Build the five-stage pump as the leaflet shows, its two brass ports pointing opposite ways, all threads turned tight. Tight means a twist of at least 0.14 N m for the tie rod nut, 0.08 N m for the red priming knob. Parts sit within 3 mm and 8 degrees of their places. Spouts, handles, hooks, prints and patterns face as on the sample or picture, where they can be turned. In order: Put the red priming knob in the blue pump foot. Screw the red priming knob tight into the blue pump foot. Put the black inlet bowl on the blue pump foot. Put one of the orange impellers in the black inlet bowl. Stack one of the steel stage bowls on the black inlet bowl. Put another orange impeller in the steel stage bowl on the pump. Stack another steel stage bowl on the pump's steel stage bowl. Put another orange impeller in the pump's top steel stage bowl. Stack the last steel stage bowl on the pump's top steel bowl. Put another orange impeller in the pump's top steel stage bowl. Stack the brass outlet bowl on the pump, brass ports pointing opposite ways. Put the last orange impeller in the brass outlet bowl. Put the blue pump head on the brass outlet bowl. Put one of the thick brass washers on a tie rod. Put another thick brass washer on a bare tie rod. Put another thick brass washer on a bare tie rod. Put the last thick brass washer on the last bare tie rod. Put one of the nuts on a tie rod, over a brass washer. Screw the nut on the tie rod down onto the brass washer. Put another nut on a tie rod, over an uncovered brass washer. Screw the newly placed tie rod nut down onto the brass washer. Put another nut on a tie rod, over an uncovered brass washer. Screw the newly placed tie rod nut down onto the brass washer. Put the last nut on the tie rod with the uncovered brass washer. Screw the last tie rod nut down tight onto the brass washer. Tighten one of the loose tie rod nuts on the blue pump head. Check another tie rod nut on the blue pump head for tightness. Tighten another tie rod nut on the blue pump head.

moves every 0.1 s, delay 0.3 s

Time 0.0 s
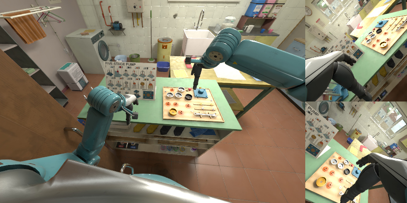C549 R550581358500600500521500598096t515488623i521606624m504606625e599543285 L472606326500600500479500402096t515512623i521394624m504394625e432612272 E512549

hold
B502498498
B508491493
B516482486
B525474480
B531467474
B536460470
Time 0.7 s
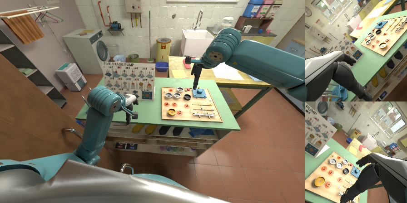C549 R550580358500600500521500598096t515488623i521606624m504606625e599543285 L473606326500600500479500402096t515512623i521394624m504394625e431612271 E512549

B540456466
B542453464
B543452463
B543452463
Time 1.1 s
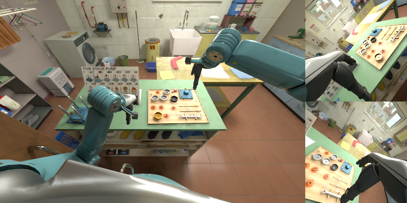C549 R550580358500600500521500598096t515488623i521606624m504606625e596543284 L473606326500600500479500402096t515512623i521394624m504394625e429612269 E512549

B541455465
B537459468
B532465472
B526472478
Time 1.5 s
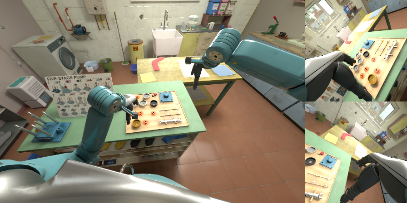C549 R550581358500600500521500598096t515488623i521606624m504606625e595543284 L472606326500600500479500402096t515512623i521394624m504394625e428612269 E512549

B519479484
B511488490
hold
hold
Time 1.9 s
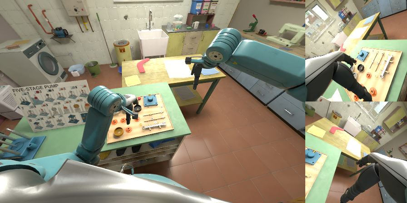C549 R549581358500600500521500598096t515488623i521606624m504606625e597543284 L472606326500600500479500402096t515512623i521394624m504394625e429612270 E512549

hold
hold
hold
hold
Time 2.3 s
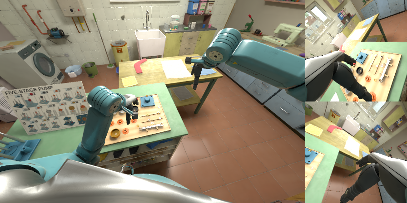C549 R550580358500600500521500598096t515488623i521606624m504606625e600543285 L473606326500600500479500402096t515512623i521394624m504394625e432612272 E512549

hold
hold
R500504500e500501500 L500503500e501504499
R501511501e501506501 L501511500e503512499
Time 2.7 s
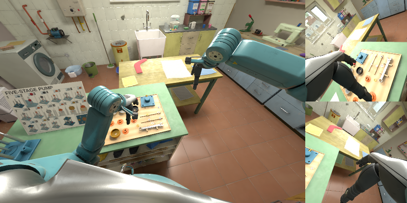C549 R550581358500600500521500598096t515488623i521606624m504606625e599543285 L472606326500600500479500402096t515512623i521394624m504394625e431612272 E512549

R500520500e502513501 L500520500e504520498
R500526500e503518502 L500525501e501524498
R500526500e503519502 L500526501e486520505
R500524500e502519502 L500525500e476515512
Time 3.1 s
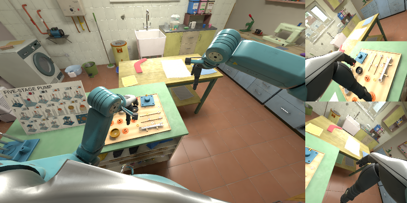C549 R550581357500600500521500598096t515488623i521606624m504606625e599541284 L472606325500600500479500402096t515512623i521394624m504394625e432612271 E512549

R500519500e502517503 L499519500e479514515
R500511500e502513502 L500511500e490513516
Re501505501 Le497506510
hold
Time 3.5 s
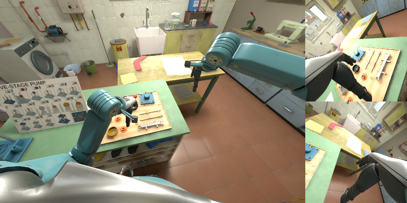C549 R549583355500600500521500598096t515488623i521606624m504606625e600540283 L472608324500600500480500402096t515512623i521394624m504394625e427611271 E512549

R499499499
hold
hold
E507499
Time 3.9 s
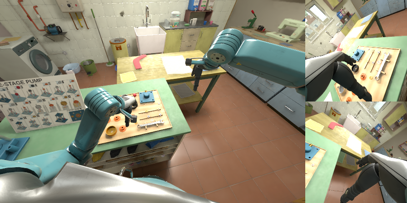C549 R549580354500600500521500598096t515488623i521606624m504606625e600539283 L472606323500600500479500402096t515512623i521394624m504394625e424610274 E512549

E529497
R500500500 E561494
E592491
E613489
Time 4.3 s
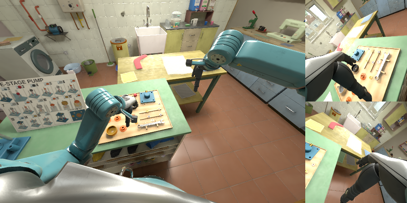C549 R551581353500600500522500598096t515488623i521606624m504606625e601539281 L473606323500600500478500402096t515512623i521394624m504394625e425610275 E513549

E616489
E601490
E570493
hold
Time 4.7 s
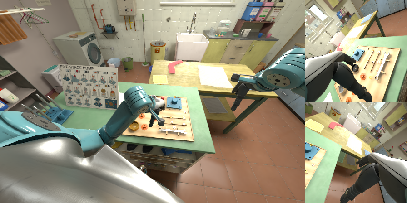C546 R593581324500600500557500582096t515488623i521606624m504606625e612540238 L509607325500600500443500418096t515512623i521394624m504394625e446611299 E535546

hold
hold
hold
hold
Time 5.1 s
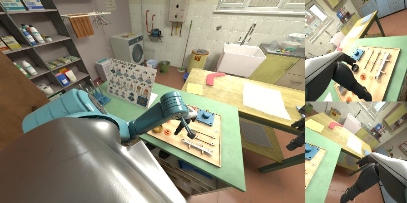C545 R615582291500600500579500561096t515488623i521606624m504606625e608540204 L536607317500600500421500439096t515512623i521394624m504394625e468611311 E552545

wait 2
Lm500502500
Li498500500m500519499
Li496500500m500544485
Li495500500m501556462
Li496500500m502544456
Lm502520467
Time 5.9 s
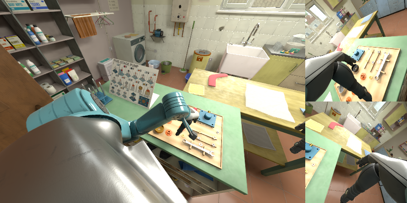C545 R616582290500600500580500560096t515488623i521606624m504606625e608540203 L537607317500600500420500440096t515512623i521394624m504398625e469611311 E553545

hold
Lm500502493
Li500503501m500500495
R501500493 L503502506t500494501i500511501
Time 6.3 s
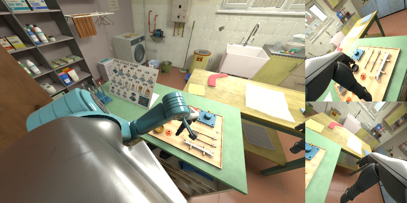C545 R616582290500600500580500560096t515488623i521606624m504606625e608540203 L537607317500600500420500440072t515512623i516395624m506456583e469611311 E553545

R503500482500501500500 L509506516500499500500t500489501i500516501
R505500469500503500500 L517510527500498500500t500488501i500514500
R507500458500503500500 L524514535500498500500t500487500i500512500
R508500451500504500500 L528516541500498500500t500487500i500513500
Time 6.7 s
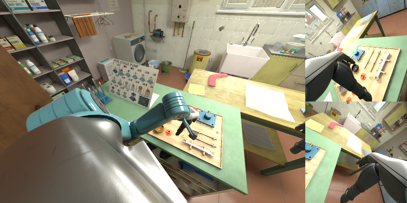C545 R616582289500600500580500561096t515488623i521606624m504606625e608540202 L538607318500600500420500440069t515511623i516399625m506456575e469611311 E553545

R508500448500504501500 L530517544500497500500t500487500i500513500
R508500448499504501500 L530517545501497499500t500487500i500511500
R509500448499504500500 L529517545501497499500t500489500i500505500
R509500448499504500500 L529517546500497499500t500499500i499500500
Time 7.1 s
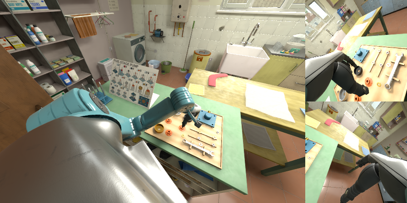C545 R619582273501600501582499557096t515488623i521606624m504606625e610541186 L547613332499600499422499437044t515495624i516417625m506456574e471609315 E553545

R508500448500503500500 L530517545500497499500t501488498i501515497m500500498
R508500448500504501500 L530517545501497499500t499500500i500502500m500501500
R508500448499504501500 L530517545t500496500m500500501
R508500449499504500500 L529518544501498500500t501487498i501509498m500500499
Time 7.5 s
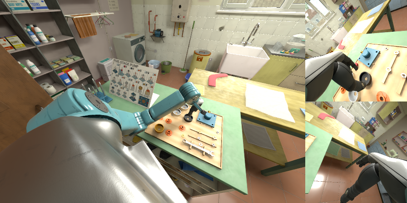C545 R622582251500600500585500552096t515488623i521606624m504606625e607541165 L559620351499600499425499434027t515483624i516426625m506456574e478605320 E553545

R508500449499504500500 L527520541501497500500t500499500i499497500m500499500
R509500448500504500500 L520521530i499497501
R509500448500504500500 L510522514m500500501
R508500449500503500500 L503518504
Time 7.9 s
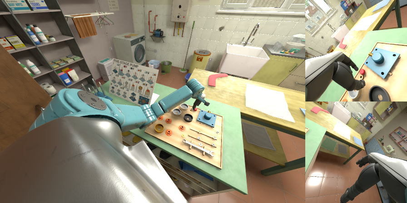C545 R626582229500600500588500547096t515488623i521606624m504606625e598542144 L571628370499600499427499431019t515478624i516431625m506457574e490597325 E553545

R507500451500503501500 Li500499500
R507500458499503501500
R505500469499503500500e479502485
R503500482 L500501500
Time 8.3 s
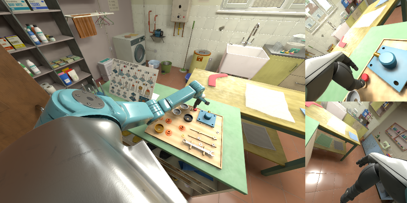C545 R629582207500600500591500543096t515488623i521606624m504606625e583541127 L577636378499600499429499430021t515478624i515428626m506456574e496592326 E553545

R501500493
R500500498
hold
hold
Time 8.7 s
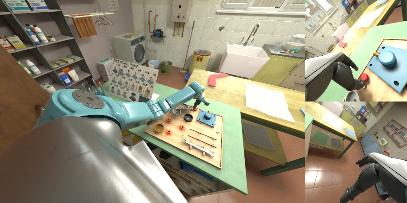C545 R631581193500600500592500539096t515488623i521606624m504606625e573541120 L577637378500600500429500430022t515479624i515428626m506456574e496593326 E553545

L500501500
L498509502
L496517504
L496519504
L498516502
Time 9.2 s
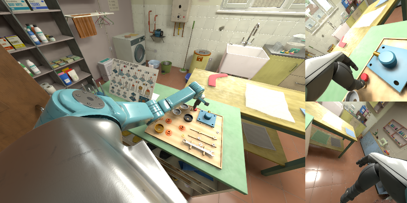C545 R631581192500600500592500539096t515488623i521606624m504606625e573541120 L577637378500600500429500430022t515479624i515428626m506456574e496593326 E553545

L499510500
hold
hold
hold
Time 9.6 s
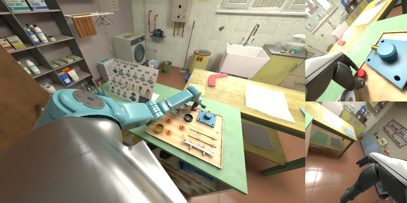C545 R631581192500600500592500539096t515488623i521606624m504606625e573541119 L575644379500600500429500430022t515479624i515428626m506456574e496593325 E553545

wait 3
L502491499
L504483497
L504479497
L503482497
L502489498
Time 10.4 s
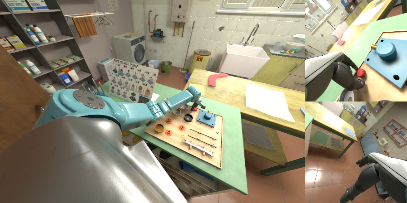C545 R631581192500600500592500539096t515488623i521606624m504606625e573541119 L575643379500600500429500430022t515479624i515428626m506456574e496593325 E553545

hold
hold
hold
hold
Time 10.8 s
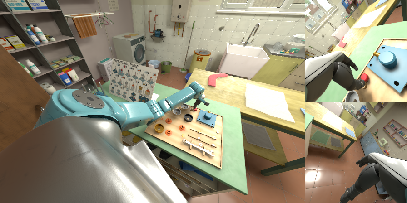C545 R631582192500600500592500539096t515488623i521606624m504606625e573541120 L577636378500600500429500430022t515479624i515428626m506456574e496593326 E553545

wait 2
L500493500500499500500
L500488500500498500500
L500496501500495499500
L500508500500492500500
L500510500500494500500
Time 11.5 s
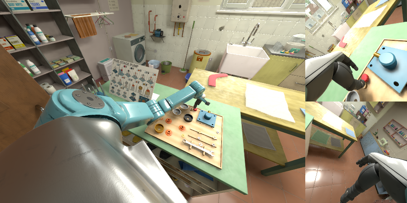C545 R631581192500600500592500539096t515488623i521606624m504606625e573541119 L577634378500600500429500429022t515479624i515428626m506456574e496593326 E553545

hold
hold
hold
hold
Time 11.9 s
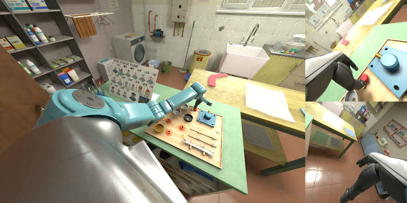C545 R631582192500600500592500539096t515488623i521606624m504606625e573541120 L577636378500600500435500424022t515479624i515428626m506456574e497593324 E553545

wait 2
L500510501
L500519503
L500521502
L500516501
L500510500
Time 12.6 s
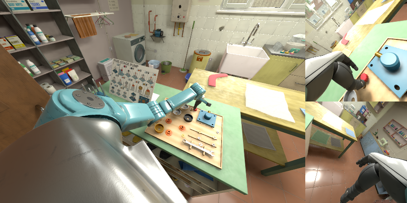C545 R631581192500600500592500539096t515488623i521606624m504606625e573541120 L577639378500600500435500424022t515479624i515428626m506456574e497593324 E553545

L500504500
hold
hold
hold
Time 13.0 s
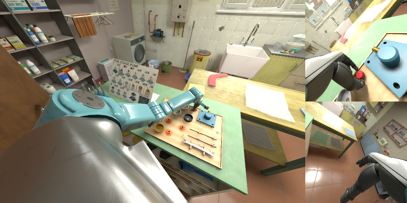C545 R631581192500600500592500539096t515488623i521606624m504606625e573541120 L577645379500600500435500424022t515479624i515428626m506456574e498593324 E553545

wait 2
Lt500496500i500505500
hold
Lt500496501i500506500
Lt500496501i500506500
Lt500496500i500506500
Lt500494500i500506500
Lt500498499i500502499
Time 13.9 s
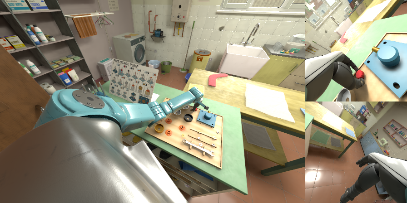C545 R631582192500600500592500539096t515488623i521606624m504606625e573541120 L577645379500600500435500424016t515475624i515432626m506456574e498593324 E553545

Lt500494498i501506498m500500499
Lt501490497i502510497m500500497
Lt501488497i502511497
Lm500500497
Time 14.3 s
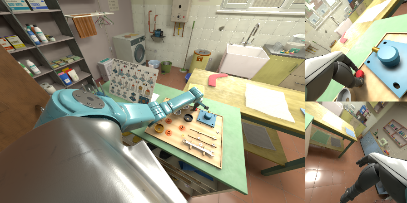C545 R631582192500600500592500539096t515488623i521606624m504606625e573541120 L577645379500600500435500424012t515473625i515436626m506456574e498593324 E553545

Li501510497m500500497
Lm500500497
Lm500500497
hold
L500494500m500500497
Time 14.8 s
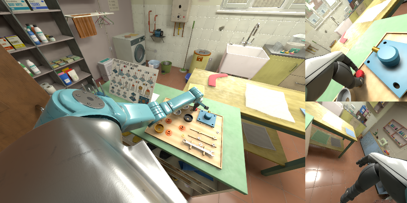C545 R631582192500600500592500539096t515488623i521606624m504606625e573541120 L577645379500600500435500424010t515472624i516437625m506456570e498593324 E553545

L500482500
L494470500500498500500
L482463500500495501500m500500497
R500500500 L467468499500491501500
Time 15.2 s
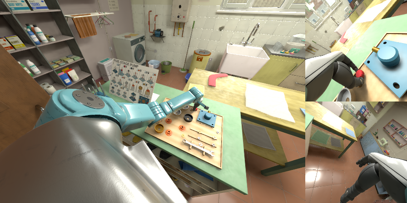C545 R631582192500600500592500539096t515488623i521606624m504606625e573541120 L577644379500600500435500424010t515472624i516437625m506456567e498593324 E553545

L453482499500488500500
L445494499499486500500e458520499
L442498500499485500500
L442498500500484501500m500499499
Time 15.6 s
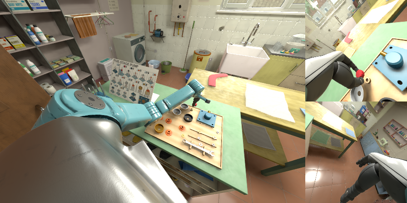C545 R631582192500600500592500539096t515488623i521606624m504606625e573541120 L570630379500600500441500420010t515472624i516437625m507456564e492596325 E553545

L442498500500484501500
L442497501500485501500
L441498501499485500500
L441498502499484500500
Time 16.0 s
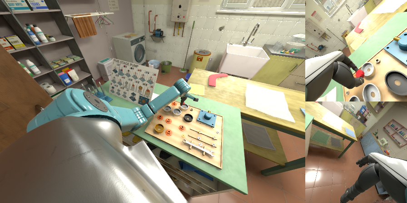C545 R631581192500600500592500539096t515488623i521606624m504606625e573541119 L546628378500600500459500409010t515472624i515437625m507456563e475604323 E553545

L442498502500484501500
L443497502500485501500
L442497503500485501500
L442497504500484501500
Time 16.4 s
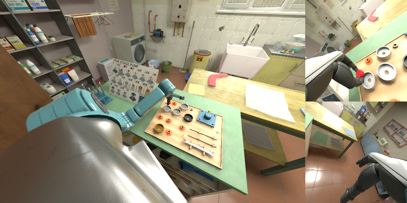C545 R631581192500600500592500539096t515488623i521606624m504606625e573541119 L522627378501600500480500402011t515472624i515437625m507455563e459607319 E553545

L443498503500484501500
L443498504500485500500
L443497504500485500500e473496487
L443497505500485501500
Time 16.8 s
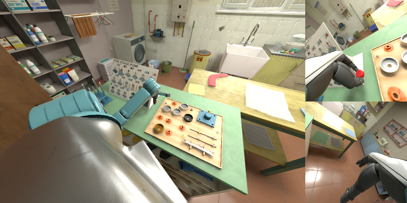C545 R631581192500600500592500539096t515488623i521606624m504606625e573541120 L497626379500600500502500400011t515472624i515437625m507455563e445608314 E553545

L443497505500485501500
L444497506499485501500
L444497506500485501500
L443497507500485501500
